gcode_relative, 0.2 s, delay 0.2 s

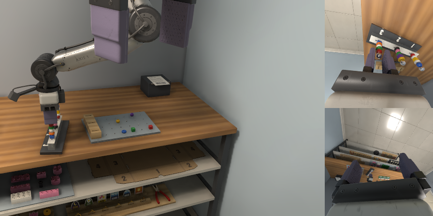R 632 -125 528, 0 0 -100, 0 -100 0, 94. L 43 111 116, 0 0 -100, -86 51 0, 21. Base. Camera 855 -385 610, -54 73 -43, 78 62 8

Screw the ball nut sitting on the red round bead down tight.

T2 G91 G1 X0.1 Y0.3 Z0.0 A0.0 B0.0 C22.4 S21.2
